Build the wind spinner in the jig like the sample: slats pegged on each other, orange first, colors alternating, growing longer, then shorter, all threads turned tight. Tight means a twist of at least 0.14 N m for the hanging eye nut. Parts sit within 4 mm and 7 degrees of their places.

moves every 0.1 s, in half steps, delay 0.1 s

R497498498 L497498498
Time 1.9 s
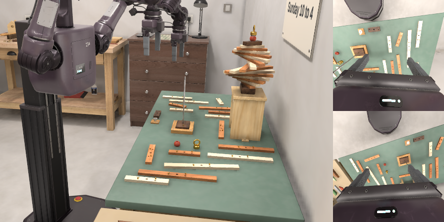C520 R485560594500600500534500594110e401492567 L515583677500600500534500594110e447508711

R497496498 L497494498
R497486498e506488501 L498484499e505486496
R496472500e506472501 L497470498e504472498
R496460500e506462501 L496460500e504462498
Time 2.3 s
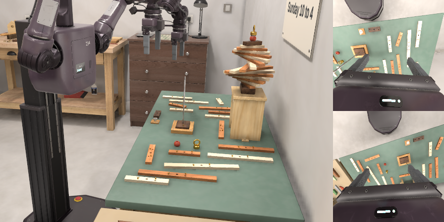C520 R485557594500600500534500594110e401489567 L515580677500600500534500594110e446504711

R497450498e504460505 L496450500e503456495
R497448498e503460506 L497448498e502454492
R497454498e505462503 L497454498e503458495
R497458498e506462501 L498458499e505462496
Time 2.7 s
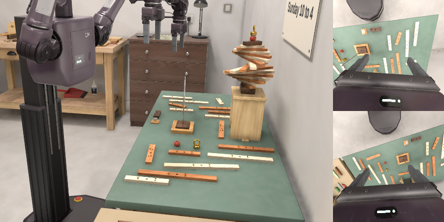C520 R485547594500600500534500594110e401480568 L514569677500600500534500594110e446495710

R498460499e506462501 L498458499e505462499
R497456501e505460503 L496456500e505458496
R496458500e505460503 L496458500e504458498
R497458498e505460503 L497456498e505458496
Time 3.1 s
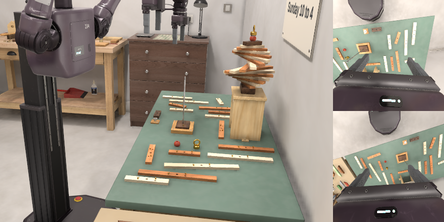C520 R485538594500600500534500594110e401473568 L515561677500600500534500594110e446488710

R497458498e506460501 L497458498e505460496
R497458498e506462501 L497458498e505460496
R497460498e506462501 L496460500e505462496
R497464498e507462500 L498462499e505462499
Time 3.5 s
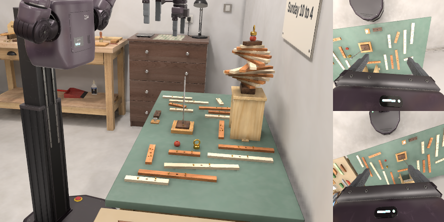C520 R485529594500600500534500594110e401464568 L515552677500600500534500594110e446479710

R497472498e509464496 L498472499e508466502
R496486500e508480498 L497486498e506482501
hold
R497500498
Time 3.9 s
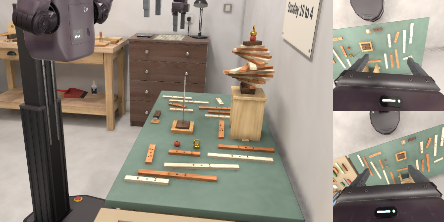C520 R485525594500600500534500594110e401456567 L515548677500600500534500594110e447472711

hold
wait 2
L496496500
L495496504
L498496511499500497500
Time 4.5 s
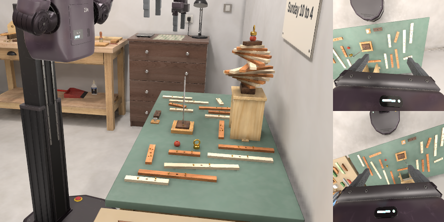C520 R485525594500600500534500594110e401457567 L515547677500600500534500594110e446472711

L500494516499498495500
L500492523497498494500e486502513
L499492530497500494500e482500515
L498492536495500493500e482504519
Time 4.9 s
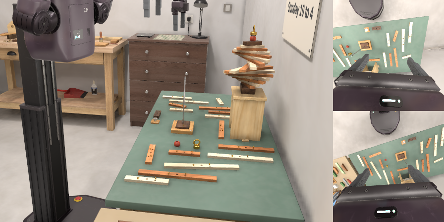C520 R485525594500600500534500594110e401457567 L515547682503600498533501594110e443473715

L499492541495498493500e479508525
L498494543493498492500e475512527
L497498545492500491500e471514530
L496502546492500491500e471520534
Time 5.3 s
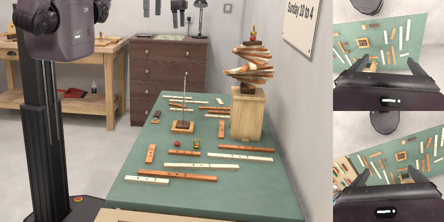C520 R485525594500600500534500594110e401457567 L516546691509599493532503595110e436475722

L497504545491500488500e470524536
L496510544491502488500e469528538
L492516537490504490500e471534539
L494520531488506489500e472540537
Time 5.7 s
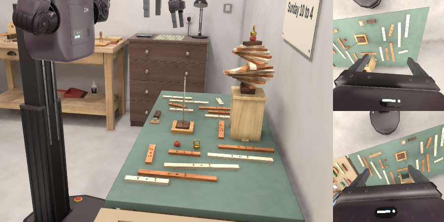C520 R485525594500600500534500594110e401456567 L515548701518597486534508594110e428482730

L495524525486506488500
L498530515486508488500
L498534503486510488500
L501540494486512488500e491558532
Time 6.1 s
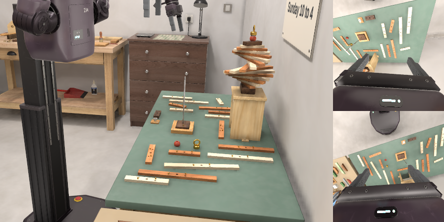C520 R485525594500600500534500594110e401457567 L515554706525593474540514590110e421492738

L503556483484510491500e505570531
L503580471485504498500e519578527
L501596459486502504500e530578520
L498600443489504507500e542576511
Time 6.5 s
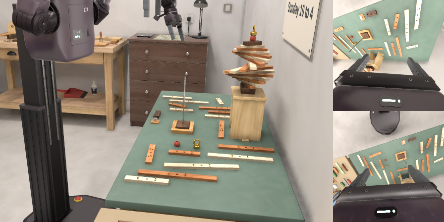C520 R485525594500600500534500594110e401457567 L516569702528588462546522586110e424509744

L497594429492508507500e549570503
L494586418494510506500e553564496
L493578413497514505500e559554490
L489570411501516503500e562546485
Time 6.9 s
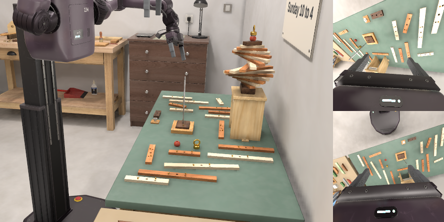C520 R485525594500600500534500594110e401457567 L516590685520587455550530581110e435522744

L487562411503516502500
L486552416506518501500
Re506502506 L484546424508520498500e560522472
L483540430511518497500e556512470
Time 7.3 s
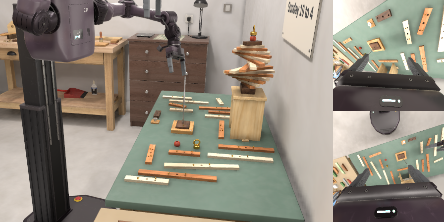C520 R485525594500600500534500594110e401457567 L515602669513588455559529575110e445528741

L484536435512520495500e560504468
L484532447515520495500e554498467
L489524459514516492500e545492470
L489520468514514492500e539490472
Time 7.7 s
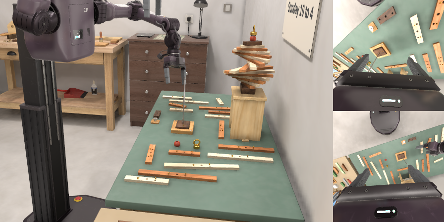C520 R485525594500600500534500594110e401457567 L513611655510592462571521568110e456529734

L491518476513514494500e538488471
Re509500501 L494514483513512494500e533484471
L497510489513510494500e528482472
L500508493511510493500e522486478
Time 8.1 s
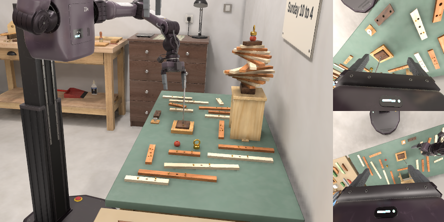C520 R485525594500600500534500594110e401456567 L511616649511595472579509561110e465526727

L499506495508508493500e516488484
L497504498507506495500
L498502499506504497500
L498500499504502498500
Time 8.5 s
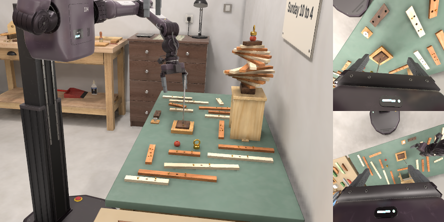C520 R485525594500600500534500594110e401456567 L512617649514596477582502557110e468524724

L498498499
hold
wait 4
L495496497
hold
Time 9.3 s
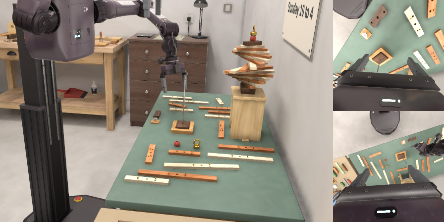C520 R485525594500600500534500594110e401456567 L512617649514597478583500556110e468524724

hold
R495500497500502500460
R488514489501506498460
R480532479499514497460
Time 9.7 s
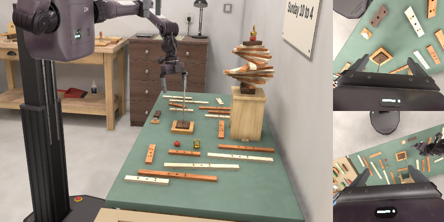C520 R484526593500600500536500593110e401456565 L512617648514597478583500556110e468524724

R470552464499522497500
R462568455498530496460
R456578449499534495461
R454580448499536495500e504520426
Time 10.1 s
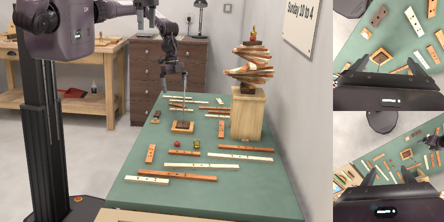C520 R477541584503600498555500584069e398456553 L512617648514597478583500556110e468524724

R452582447496536495500e520534414 Le506494494
R453584445495536497500e528544408
R453584445495536497500e529550410
R453584445495536497500e518546429
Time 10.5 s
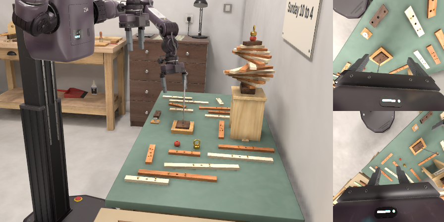C520 R467559572505600494576500565044e403465533 L512617648514597478583500556110e468523724

R453582445495536497500e514546439
R452582447495536497500e515548442
R452584447497536498500e514548448
R452584447497536498500e515558446
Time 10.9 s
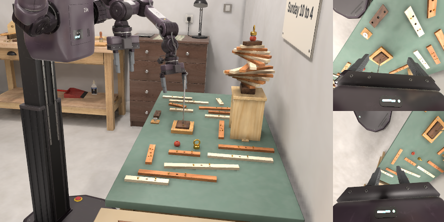C520 R458578560505599490591500542044e405476520 L512617648514596478583500556110e468523724

R452582447495536497500e514570444
R451582444494536499500e509572448
R451584444494538499500e506564457
R452582447494536499500e502570457
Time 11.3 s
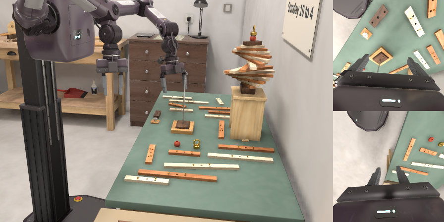C520 R448597548502599484599500514044e407491508 L512617648514597478583500556110e468523724

R452582447494536499500e496574459
R452584447496536500500e489578463
R452584447495536501500e482574464
R452582447495536501500e473578466
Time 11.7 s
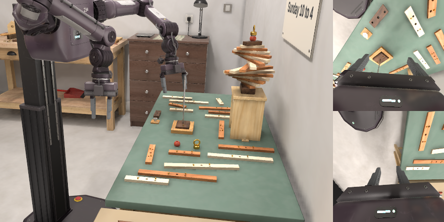C520 R438616536497598480599500487044e404507500 L512617648514597478583500556110e468523724

R452582447494536499500e468578472
R451582449494536499500e461582475
R455576453495534501500e460574481
R460566458496530502500e463558488
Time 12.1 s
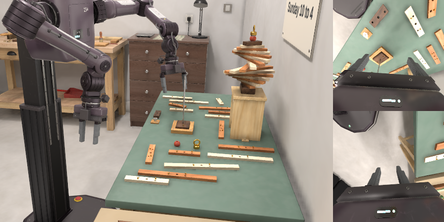C520 R428634524490597478592500460044e395524494 L512617648515597478583500556110e468523724

R470552469497522501500e473540494
R479536476497516501500e482526494
R488518489
hold
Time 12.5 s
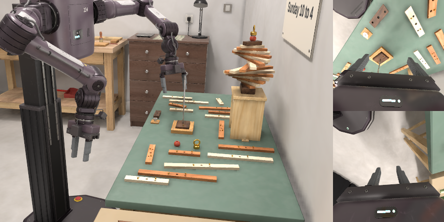C520 R423643519486597478586500449044e391531493 L512617648514597478583500556110e468523724

hold
hold
hold
R497498501
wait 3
B501501504
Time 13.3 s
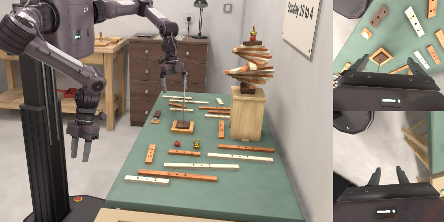C520 R423643519487597478586500449044e391531493 L512617648514597478583500556110e468523724

B504503514
B508506530
B512509545
B516511556
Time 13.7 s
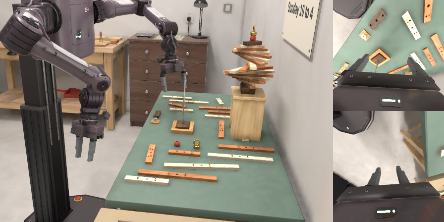C520 R432643522488597477589500455044e406531495 L512617657516597480579500561110e463523732

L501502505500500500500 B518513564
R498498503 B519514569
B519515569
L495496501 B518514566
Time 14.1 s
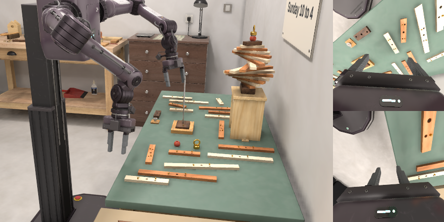C520 R458643536492597475596500471044e432531503 L514617683519597483567500574110e453523746

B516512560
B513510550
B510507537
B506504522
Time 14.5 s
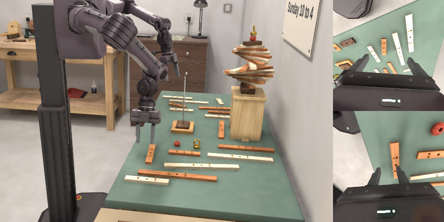C520 R483643558497596474600500490044e466531521 L508617712522597487551500586110e435523763

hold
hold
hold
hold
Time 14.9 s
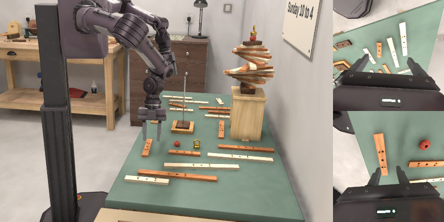C520 R485643560498597474600500493044e468531522 L507617715523597487549500587110e434523764

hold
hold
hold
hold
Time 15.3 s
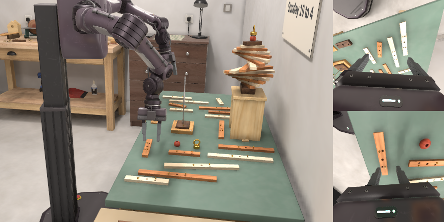C520 R486643560498597474600500493044e468531522 L507617715522597487549500587110e434523764

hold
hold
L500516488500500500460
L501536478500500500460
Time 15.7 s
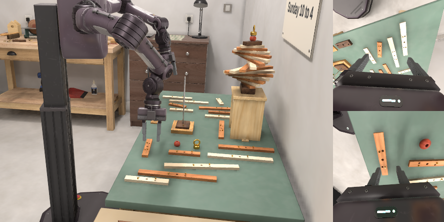C520 R485643560498597474600500493044e468531522 L507617715523597487549500587110e434523764

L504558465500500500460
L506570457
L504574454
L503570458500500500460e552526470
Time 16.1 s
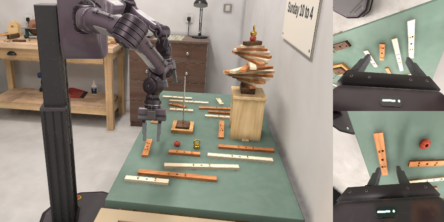C520 R486643560498597474600500493044e468531522 L509629708522597487549500587095e443527760

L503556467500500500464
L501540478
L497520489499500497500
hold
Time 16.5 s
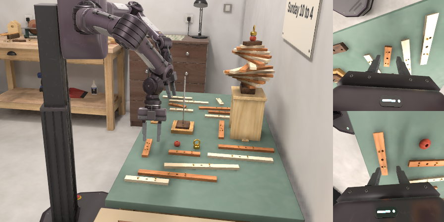C520 R486643560498597474600500493044e468531522 L510643700522597488549500587044e452533755

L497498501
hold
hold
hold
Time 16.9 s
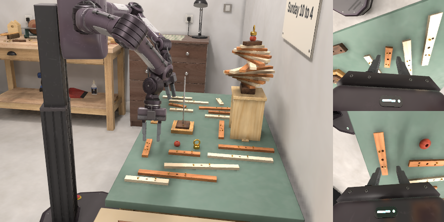C520 R486643560498597474600500493044e468531522 L510643700523597487549500587044e452533755

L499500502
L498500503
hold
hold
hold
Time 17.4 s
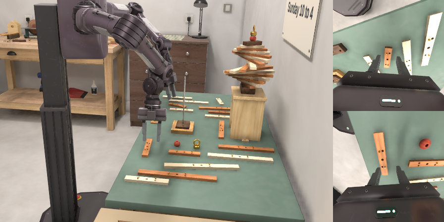C520 R485643560498597474600500493044e468531522 L510643701523597487549500587044e451533755

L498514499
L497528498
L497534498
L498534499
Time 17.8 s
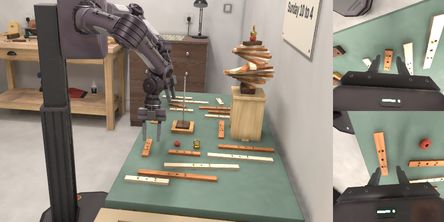C520 R486643560498597474600500493044e468531522 L510648700523597487549500587044e453536754

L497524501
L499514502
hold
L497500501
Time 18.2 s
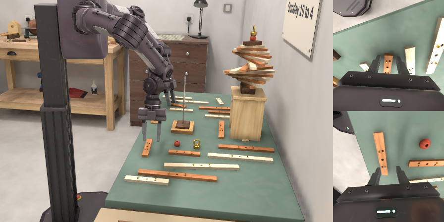C520 R486643560498597474600500493044e468531522 L510652700523597487549500587044e454538753

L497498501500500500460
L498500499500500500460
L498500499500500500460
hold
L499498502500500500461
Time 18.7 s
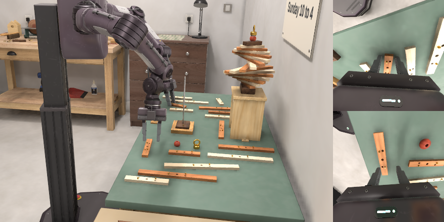C520 R486643560498597474600500493044e468531522 L510652700522597487549500587024e454538752

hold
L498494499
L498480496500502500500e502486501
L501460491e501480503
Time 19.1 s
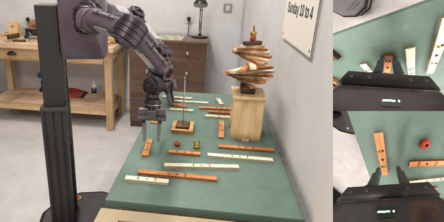C520 R486643560498597474600500493044e468531522 L510651700522597487550500587023e454537753

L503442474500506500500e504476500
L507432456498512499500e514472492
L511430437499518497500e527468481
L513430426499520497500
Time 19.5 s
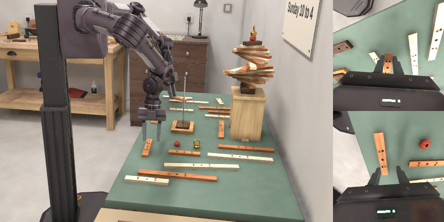C520 R485643560498597474600500493044e468531522 L511639693522596485555500584023e454532753

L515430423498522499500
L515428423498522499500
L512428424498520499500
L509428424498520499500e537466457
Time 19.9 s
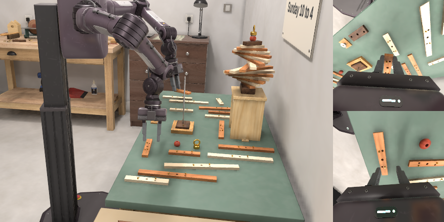C520 R486643560498597474600500493044e468531522 L515623676521596481568500573023e461526747

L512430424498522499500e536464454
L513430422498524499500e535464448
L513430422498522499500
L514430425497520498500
